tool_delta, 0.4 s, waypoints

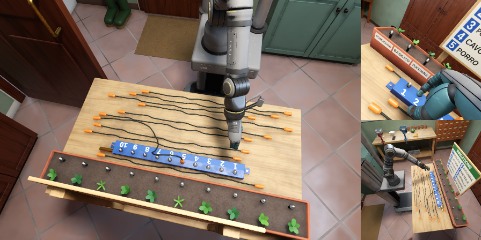R 164 768 261, 18 98 -5, -23 0 -97, 12, tips 13 22 104, 13 57 105, 6 37 62. Base. Camera 892, -4 91 42, 100 4 0

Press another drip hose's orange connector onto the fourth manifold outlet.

R507487557502539496499t500500500i500500500m500500500
